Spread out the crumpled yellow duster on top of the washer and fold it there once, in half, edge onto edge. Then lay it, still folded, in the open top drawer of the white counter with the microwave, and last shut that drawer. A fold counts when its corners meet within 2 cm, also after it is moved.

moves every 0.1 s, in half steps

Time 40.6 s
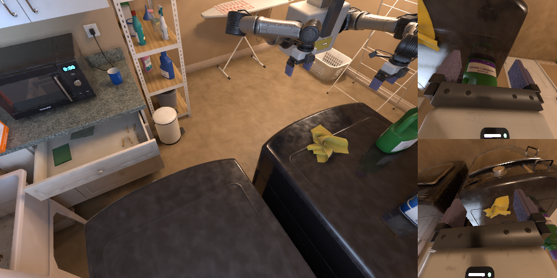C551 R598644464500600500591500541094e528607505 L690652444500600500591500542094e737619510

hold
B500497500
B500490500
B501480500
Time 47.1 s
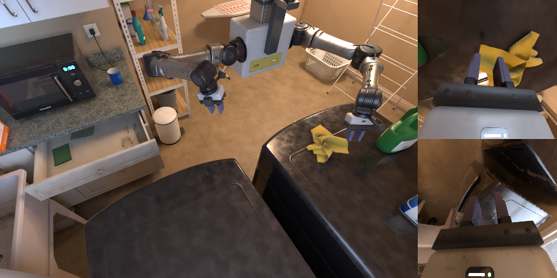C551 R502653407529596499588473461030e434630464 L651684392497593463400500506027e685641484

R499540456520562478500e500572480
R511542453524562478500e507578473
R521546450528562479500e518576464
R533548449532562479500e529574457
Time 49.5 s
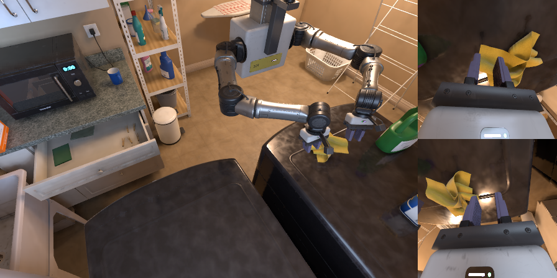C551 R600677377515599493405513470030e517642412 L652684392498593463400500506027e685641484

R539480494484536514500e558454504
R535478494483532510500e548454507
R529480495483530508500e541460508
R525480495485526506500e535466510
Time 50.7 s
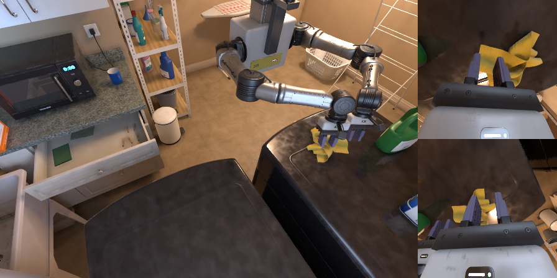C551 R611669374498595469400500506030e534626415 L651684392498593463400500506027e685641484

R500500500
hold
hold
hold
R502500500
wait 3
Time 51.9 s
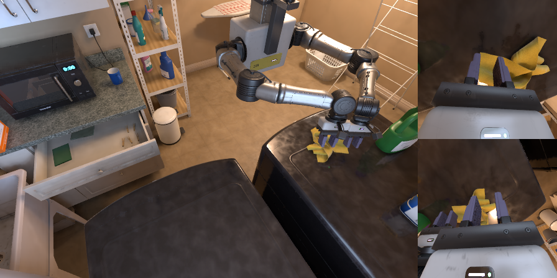C551 R611669374498595469400500506030e535626415 L651693387497592462400500509027e682646481

L499542486498502500500
L501532494
L500528498
L500524498e496508498
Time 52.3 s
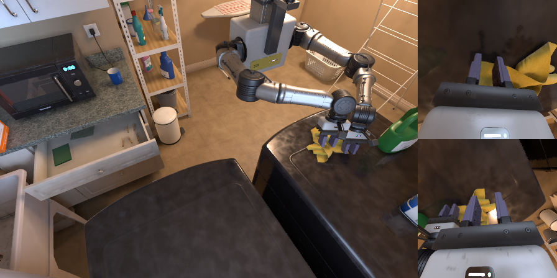C551 R611669374498595469400500506030e535626415 L652701385496592461400500509024e680651480

L498516500e496500496
hold
hold
hold
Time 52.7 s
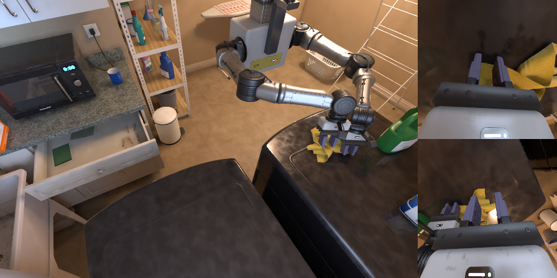C551 R611669374498595469400500506030e535626415 L651702385496592461400500509024e680651480

hold
hold
L500508502
L500512502
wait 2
L500508502
L500506502500500500490
L500504500500500500490
L500504500500500500490
hold
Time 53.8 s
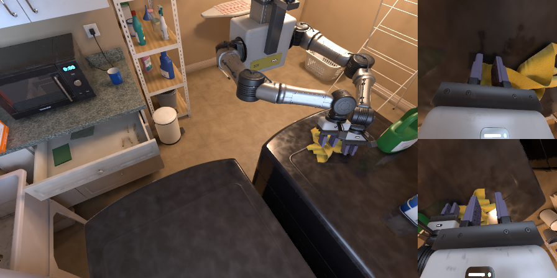C551 R611669374498595469400500506030e535626415 L651702385496592461400500510016e680651480

L500504502500500500492
L500504502500500500492
L500504502500500500493
L500504502500500500493
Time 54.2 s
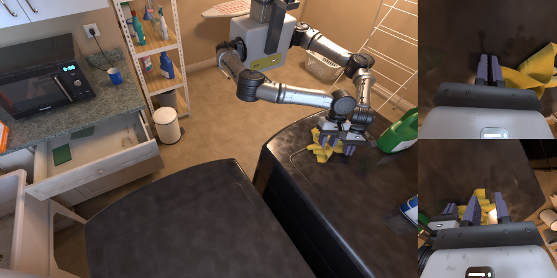C551 R611669374498595469400500506030e535626415 L651702385496592461400500510004e680651480

L500504502502500500495
hold
hold
L502504500
hold
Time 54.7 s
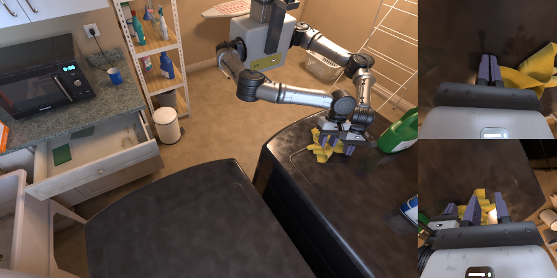C551 R611669374498595469400500506030e535626415 L651702385496592461400500510001e680651480

hold
R506520503500504500500 L512500505
R514544503500508500497 L521494510
R521564506500510500500 L531486515
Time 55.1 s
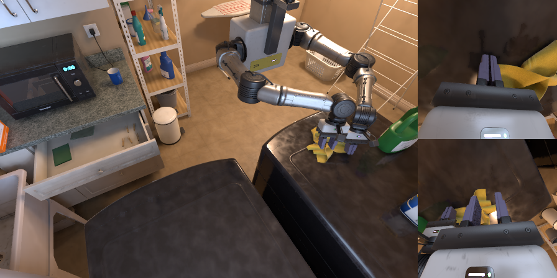C551 R612674375497595469400500509030e536628415 L653702386496592462400500510001e682651481

R523570506500512500500 L532480517
R522566504500512500500 L531482515
R518554504500508500500 L525486513
R510530503498504500500 L514492505
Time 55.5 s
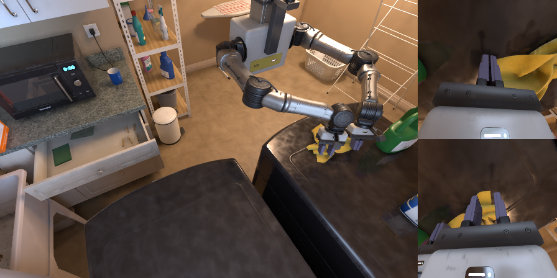C551 R617688376495595470401500516027e542635416 L660698390496592461400500510001e686649485

hold
R500500500
hold
hold
hold
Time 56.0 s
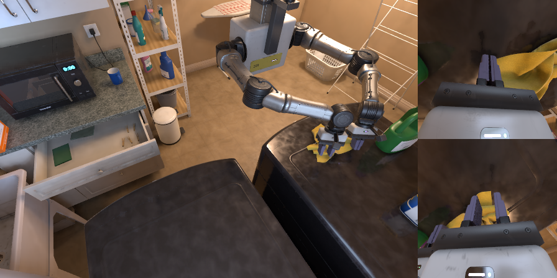C551 R617688376495595469401500517027e542636416 L660698390496592461400500510001e686649485

R503524494
R507548489
R507556489
R507542493500500500500
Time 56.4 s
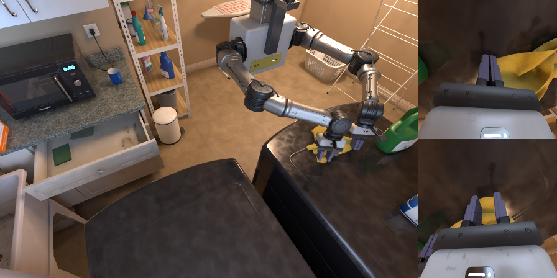C551 R618697374495595469401500517027e545641416 L660698390496592462400500510001e686649485

R503532494 L500500500
R502526496
R500524498
R500520500
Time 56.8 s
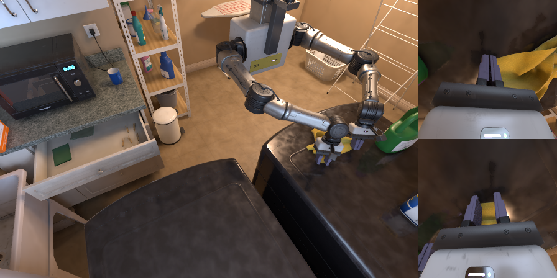C551 R619702373495595469401500517027e546644417 L660698390496592462400500510001e686649485

R500514500
R500508502500500500497
R500508502
R500508502500500502490
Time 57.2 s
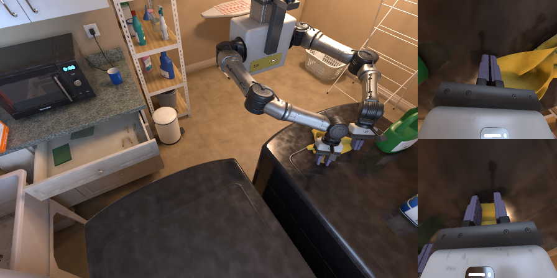C551 R619702373495595469401501517022e546645417 L660698389496592461400500510001e686649485

R500508502500500502490
R498508502500500502491
R496508502502500500492
R496508502502500500495
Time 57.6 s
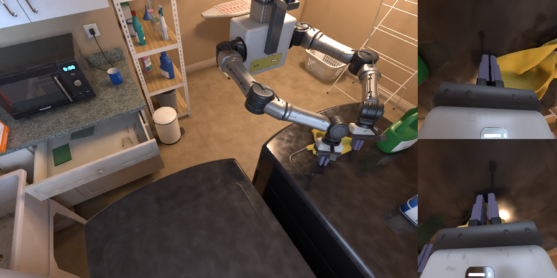C551 R619702373495595470401501517004e546645417 L660698389496592461400500510001e687649485

hold
R500508502
R500508502500500502500
hold
hold
